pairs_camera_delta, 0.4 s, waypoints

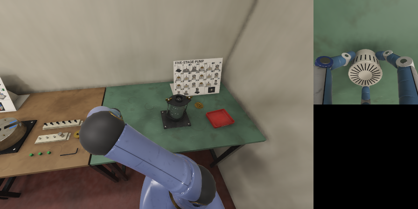R -211 219 770, 0 66 75, -93 -28 25, 53, tips 0 -32 146, 27 16 146, -34 20 146. Base. Head -9 49. Camera 1616, 0 -66 -75

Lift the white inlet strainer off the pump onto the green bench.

position x=+1 y=+7 z=+10 rotation rx=+0.1 ry=-0.4 rz=+0.2 grip=-15 thumb thumb_x=+0 thumb_y=+15 thumb_z=-5 index index_x=-19 index_y=-10 index_z=-7 middle middle_x=+19 middle_y=-11 middle_z=-6
